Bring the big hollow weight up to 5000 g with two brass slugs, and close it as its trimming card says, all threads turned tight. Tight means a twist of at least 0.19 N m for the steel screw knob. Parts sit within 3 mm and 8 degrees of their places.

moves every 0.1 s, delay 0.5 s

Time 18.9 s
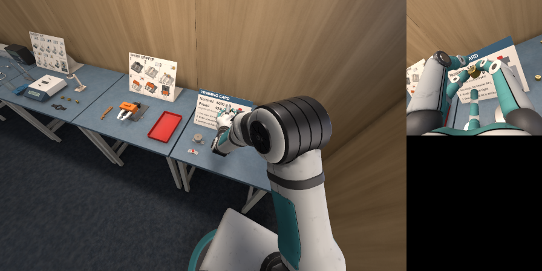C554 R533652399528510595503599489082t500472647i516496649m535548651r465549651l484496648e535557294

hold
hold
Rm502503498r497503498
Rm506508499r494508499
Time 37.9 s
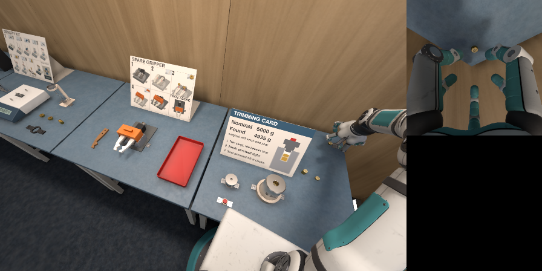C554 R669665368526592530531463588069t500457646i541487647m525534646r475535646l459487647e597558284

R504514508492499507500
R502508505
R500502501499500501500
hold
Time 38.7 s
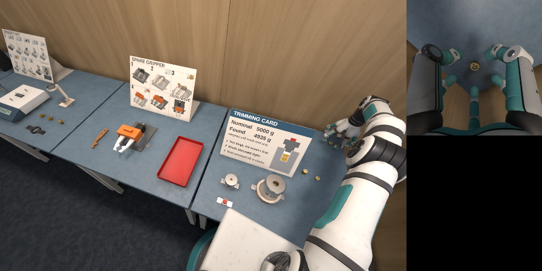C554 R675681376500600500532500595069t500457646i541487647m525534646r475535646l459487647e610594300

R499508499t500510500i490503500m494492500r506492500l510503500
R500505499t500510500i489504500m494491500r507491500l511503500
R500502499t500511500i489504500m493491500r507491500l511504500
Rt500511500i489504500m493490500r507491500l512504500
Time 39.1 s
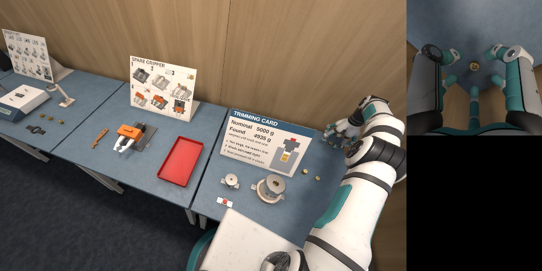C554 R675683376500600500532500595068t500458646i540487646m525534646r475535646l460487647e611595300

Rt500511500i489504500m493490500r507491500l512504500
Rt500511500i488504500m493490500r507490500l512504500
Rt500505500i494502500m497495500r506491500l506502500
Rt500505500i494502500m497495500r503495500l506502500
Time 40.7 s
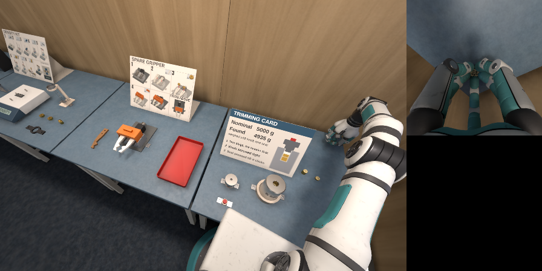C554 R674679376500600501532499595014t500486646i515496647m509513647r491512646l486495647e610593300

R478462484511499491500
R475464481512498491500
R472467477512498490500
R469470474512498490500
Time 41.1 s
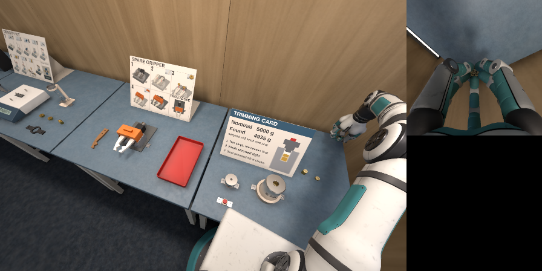C554 R669665372509599511531486594014t500486646i515495647m509512647r491512646l486495647e602569291

R466474471511497490500
R463478468510497491500
R461481468508496493500
R459484468504495496500
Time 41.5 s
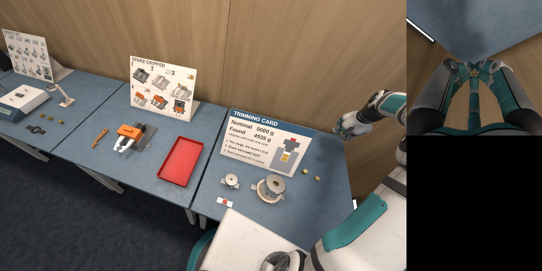C554 R659649365524593530525465590014t500486646i515495647m509512647r491512646l486495647e587546274

R457489470500495499500
R455493473497494501500
R453497478494493504500
R451501483490492507500i483505489r510487491
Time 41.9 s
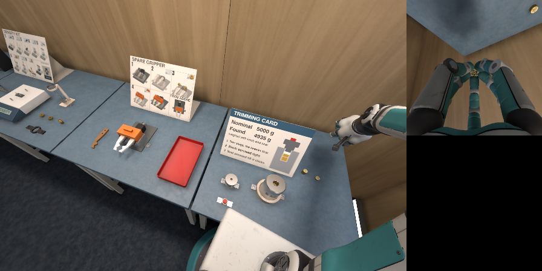C554 R644638353534582545514448584014t500486646i515495647m509512647r491512646l486495647e570534254

R449505489487492509500
R449508494486492510500
R449510496485493510500
R449511498484493510500
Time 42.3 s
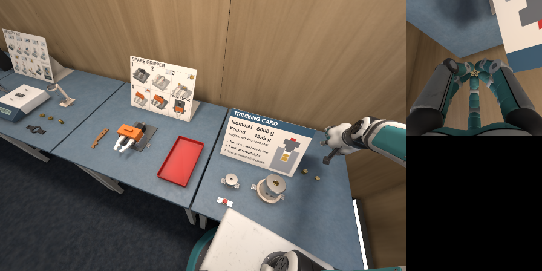C554 R623634341530584546506450586014t500486646i515495647m509512647r491512646l486495647e558531238

R449512500483493509500
R449512501483494508500
R453512500485495506500
R459511500487495505500
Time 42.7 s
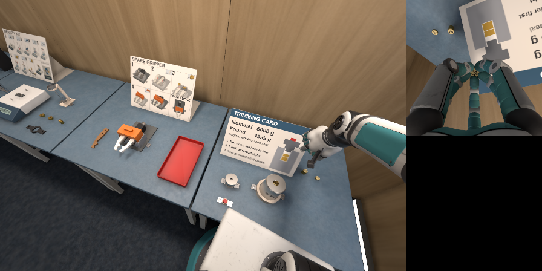C554 R597639337513595528501472596014t500486646i514495647m509512647r491513646l486495647e556531235

R474507500491496503500
R490502500
R499499499499500501500
hold
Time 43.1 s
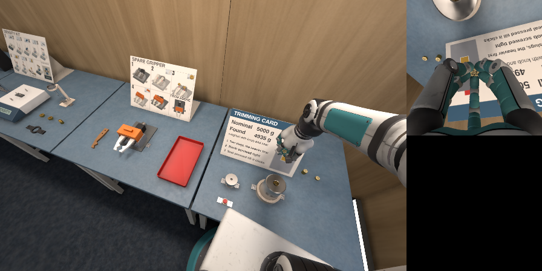C554 R575644336502600506494494600014t500486646i514495647m509512647r492513646l486495647e558531244

hold
B495496500
B484488500
B472479500
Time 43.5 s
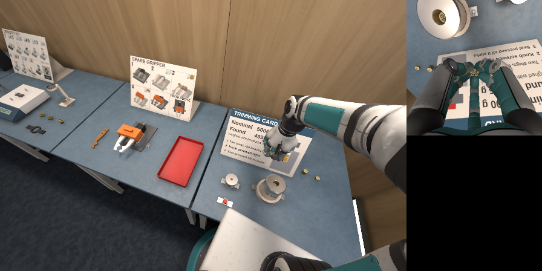C554 R571646336500600500491500600014t500486646i514495647m509512647r492513646l486495647e558532248

B465473500
B463472500
B467476500
B478484500
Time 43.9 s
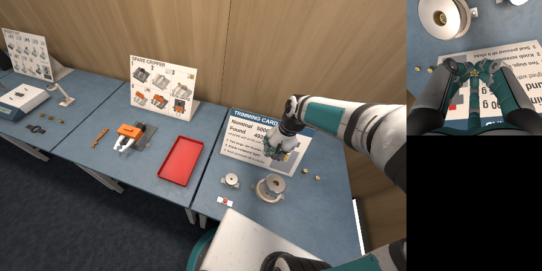C554 R571646335500600500491500600014t500486646i514495647m509512647r492513646l486495647e558532249

B491493500
hold
hold
hold
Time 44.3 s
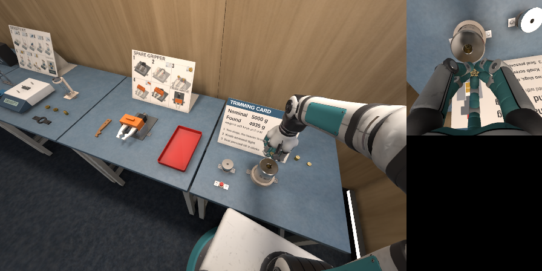C554 R571645336500600500492500600014t500486646i514495647m509512647r492513646l486495647e558532250

hold
Ri483506489r509487491l517506489
hold
hold
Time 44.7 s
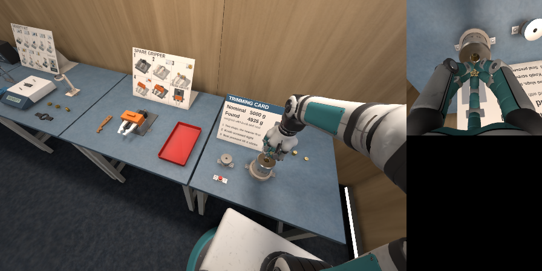C554 R571646336500600500492500600014t500486646i514495647m509512647r492513646l486495647e558532248

R500507498
R500516498
R499519498
R499518498
R500515498
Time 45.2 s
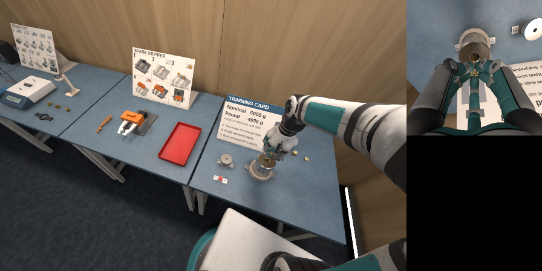C554 R571646336500600500491500600014t500486646i514495647m509512647r491513646l486495647e558532249

R500511498
R500506499
R500503499
R501501499
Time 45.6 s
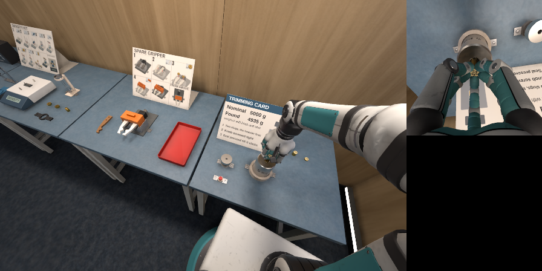C554 R570653335500600500492500600014t500486646i514495647m509512647r491513646l486495647e559532253

hold
hold
hold
R500500499500500499500t500505497i491503495m495492495r504493496l509503495
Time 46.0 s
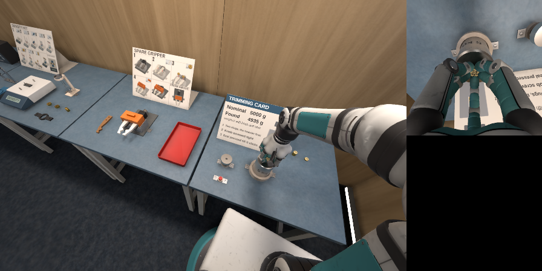C554 R570657335500600500492500600014t500486646i514495647m509512647r491513646l486495647e559533255

R500501499t500500499i499500500m500499500r500499500l501500500
Rt500499500i501500500m500501500r500501500l499500500
Rm501501500r500501500
Rt500499500i501500500
Ri501500500m501501500r500501500l499500500
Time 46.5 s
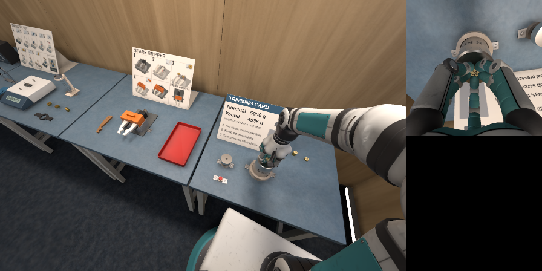C554 R570657335500600500492500600014t500486646i514495647m509512647r491513646l486495647e559533255

Rt500495500i506498500m503504500r497504500l495498500
Rt500492500i510497500m506508500r494508499l490497499
R501498498t500489500i514496500m509512500r491512499l485496499
R501493498t500486501i517495500m510515500r491512500l485496500
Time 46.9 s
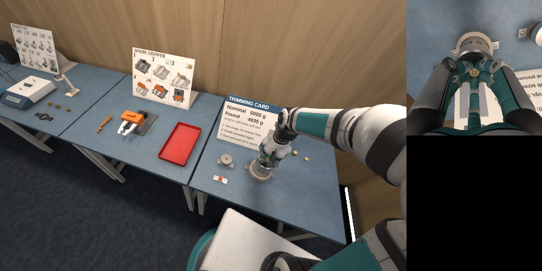C554 R570657336501600500492500600018t500484647i516495647m510514647r490514647l485495647e559533255

R500486499t500488500m508511500r493509501l489497501
R498481500500499500500t500489500i509497500m505508500r494508501l491497501
R486480504500495500500t500490499i508497500m505506500r494508500l491497500
R472483508501491500500t500490500i508497500m505507500r494508500l490496500
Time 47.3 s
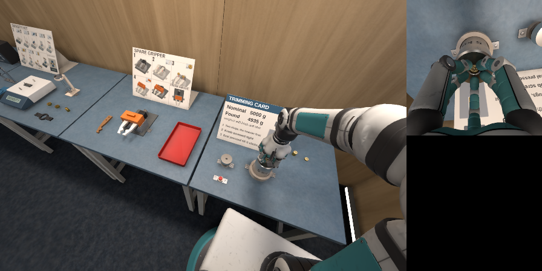C554 R570658335501600500492500600029t500478646i521493646m513518646r487519646l479493646e559533255

R461490511501487501500t500490500i510497500m506508500r493509500l490496500
R455497513500484501500t500490500i510496500m507509500r493509500l489496500
R454509513500483500500t500490500i510497500m506509500r493509500l490497500
R455520511500483500500r496506500
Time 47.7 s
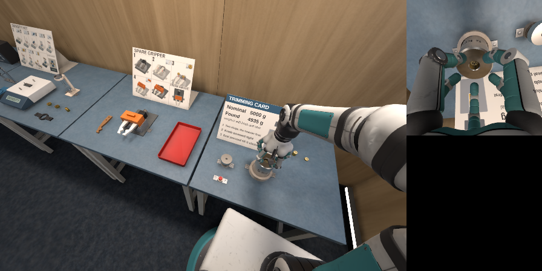C554 R569651336501600500490500599060t500462647i536488646m522531646r478530647l465489647e558532251

R459530508500484501500l496499500
R464536506500485501500
R471537504500488501500
R478533502501491501500
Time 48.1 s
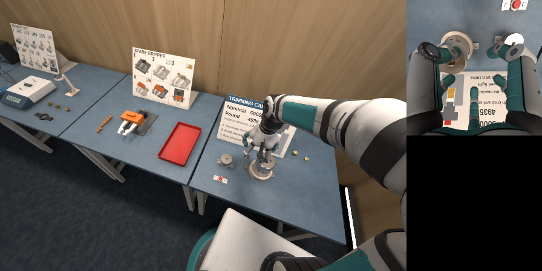C554 R551648341501600501469500595085t500449646i547485646m530541646r470541647l452484647e555533255

R489519500501495501500
R497506499
hold
hold
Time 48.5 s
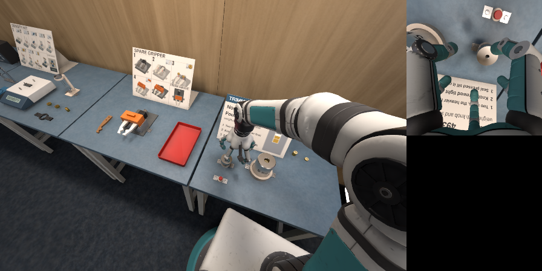C554 R533662345501600500447501585095t500444646i552483646m532545646r467545647l447483647e549537268

R501507498t500502500i498500500m499498500r501498500l502501500
R501514498t500505500i495501500m497496500r503496500l505502500
R501515498t500508500i492502500m495493500r505493500l508503500
R501511499t500510500i490503500m494491500r506491500l510503500
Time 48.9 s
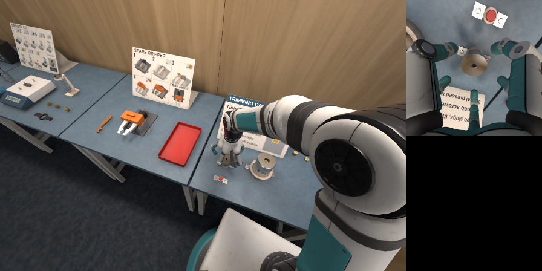C554 R529670345501600501442500581095t500444646i552483646m532545646r467545647l447483647e547539271

R501507499t500511500i489504500m494491500r507491500l511503500
R500503499t500511500i489504500m493490500r507491500l511503500
Rt500511500i489504500m493491500r507491500l511504500
Rt500511500i489503500m493491500r507490500l511504500
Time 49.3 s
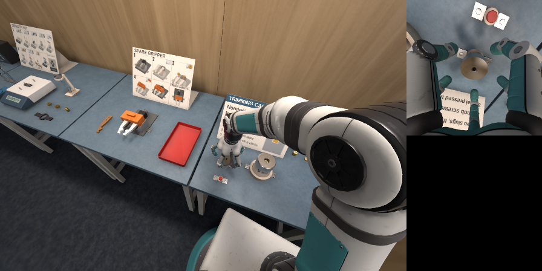C554 R529674345500600501442500582089t500448646i550484646m531543646r469543647l450484647e547540274

R501499499t500501499i498500499m499498499r501498499l503501499
Rt500506498i492503497m495492497r505492497l509503497
Rt500512495i484505493m490486493r510485493l517505493
Rt500516494i478507491m486481490r514481490l522507490
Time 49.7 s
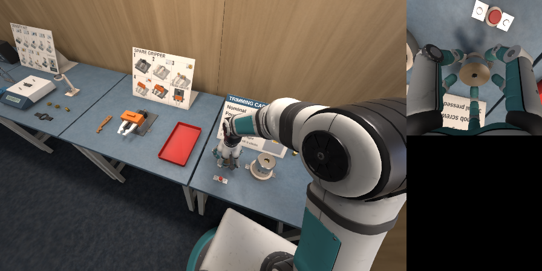C554 R529677345500600501442500582062t500461647i537488646m523532646r477532647l463488647e546541276

Ri479507491r513482490
hold
R500496499
R500493499
R500488499i481506491
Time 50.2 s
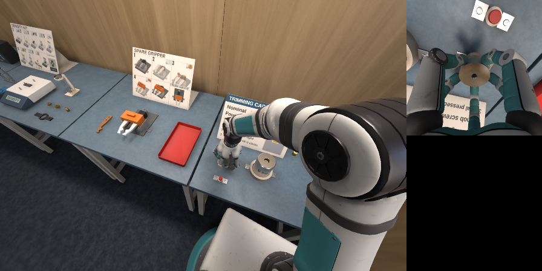C554 R529677345500600501442500582048t500469646i530490646m519526646r481526646l470491646e546541276

R501483499
R501478499
R502475499500499500500
R508473497500496500500
R516470496500492500500
R524468494500489500500
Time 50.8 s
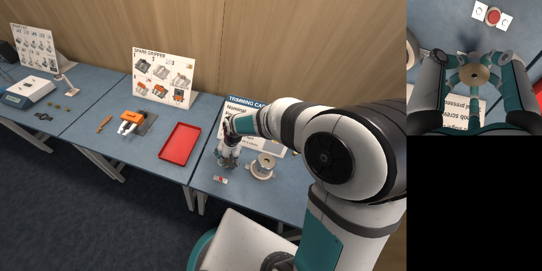C554 R529674345500600501442500582048t500469646i530490646m519526646r481526646l470490646e547540273

R530467492500486500500
R535467491500484500500
R537469491500483500500
R539473490500483500500
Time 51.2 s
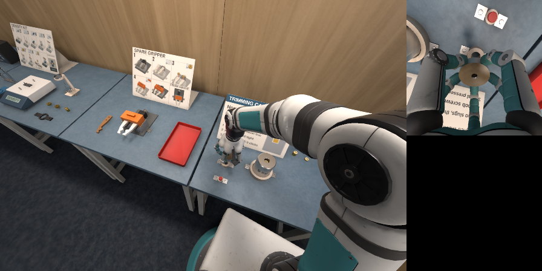C554 R531664345500600501438500579048t500469646i530490646m519526646r481526646l470490646e550536265

R539477489500483499500
R538483489500484499500
R536489490500485499500
R530495491500488499500m486484490
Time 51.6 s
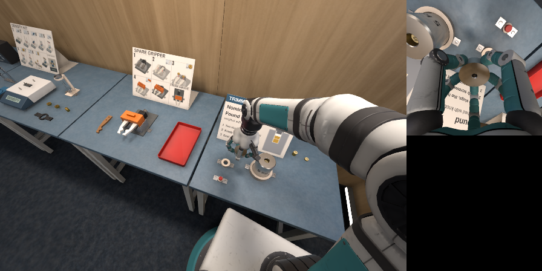C554 R545650342500600501422499563048t500469646i530490646m519526646r481526646l470490646e555533254

R523498493500491499500
R513498496
hold
R501498499500500500500
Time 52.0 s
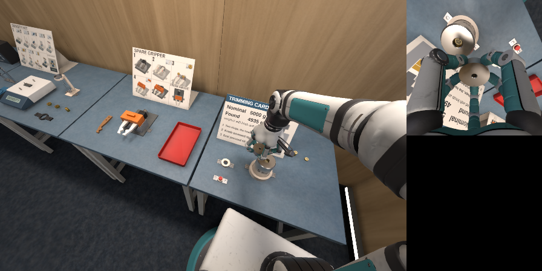C554 R562642338499600501409499541048t500469646i530490646m519526646r481526646l470490646e557531246

hold
hold
R500505498
R500513498
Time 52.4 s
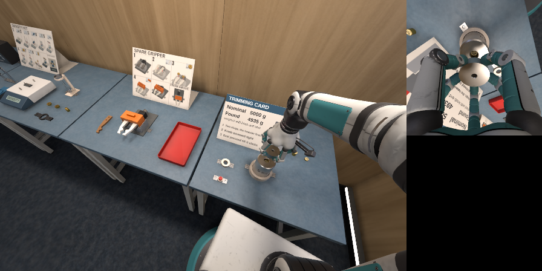C554 R570641336500600501405500531048t500469646i530490646m519526646r481526646l470490646e558531245

R500515498
R501513499
R501511498
R500508498r514484491
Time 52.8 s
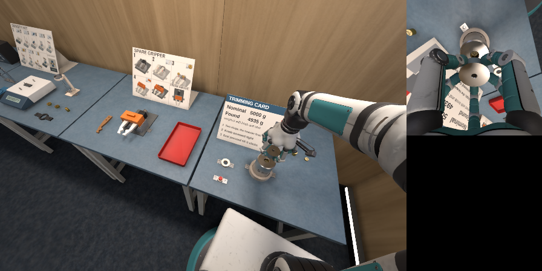C554 R570642336500600501405499531048t500469646i530490646m519526646r481526646l470490646e558531246

R500504499
R500502499500501500500
R501500498500511500500
R501500499500523500500
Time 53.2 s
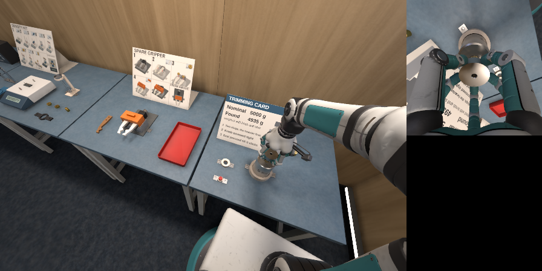C554 R570649335500600501405500531048t500469646i530490646m519526646r481526646l470490646e558532250

R500500499500536500500
R500500499500546500500
R501500499500550500500
R501500499500551500500
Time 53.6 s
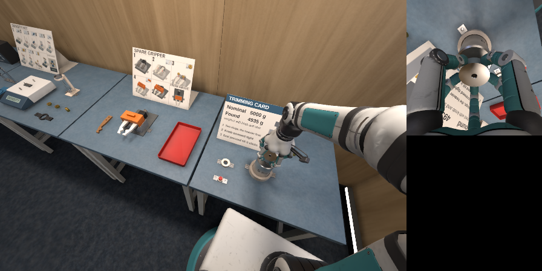C554 R570651335500600501406500534048t500469646i530490646m519526646r481526646l470491646e559532251

R501500499500551500500
R501500499500551500500
R501500499500551500500
R501500499500551500500
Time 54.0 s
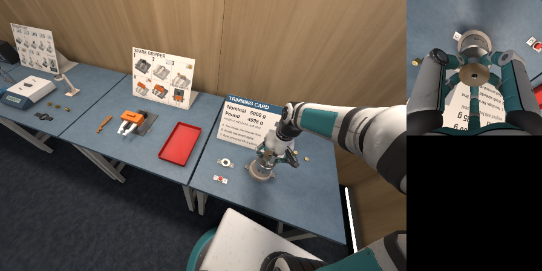C554 R570651335501600501441500581048t500469646i530490646m519526646r481526646l470491646e558532251

R501500499500551500500
R501500499500551500500
R501500499500551500500
R501500498500551500500i481507491m485485491r513483490
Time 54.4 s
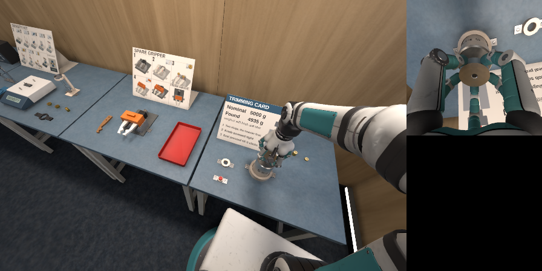C554 R570651335501600500516500599048t500469646i530490646m519526646r482526646l470491646e559532251

R502500498500551500500
R502500498500551500500
R501500498500551500500
R501500498500551500500
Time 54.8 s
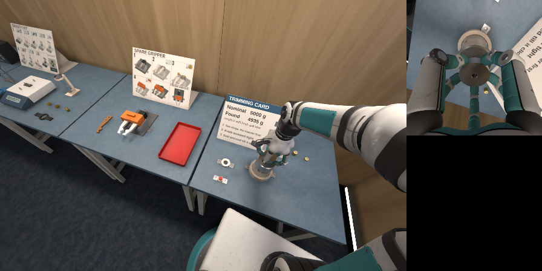C554 R570651335501600499587500550048t500469646i530490646m519526646r482526646l470491646e559532252

R501500498500551500500
R501500498500551500500
R501500498500551500500
R501500498500551500500
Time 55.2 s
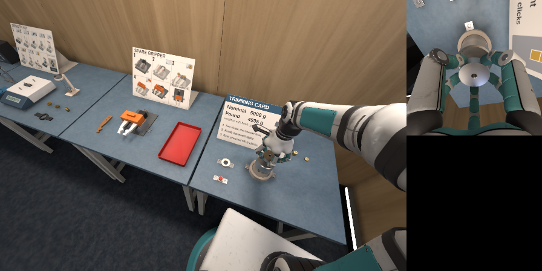C554 R570651335500600499599500484047t500469646i530490646m519526646r481526646l470490646e559532252

R501500498500547500500
R501500498500529500500
R501500498500510500500
hold
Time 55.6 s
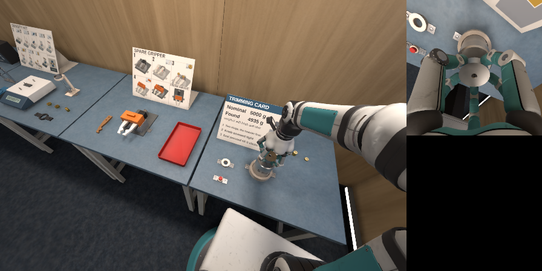C554 R570652336499600500550500413047t500469646i530490646m519526646r481526646l470490646e559532252

hold
R500498499500500500500
hold
hold
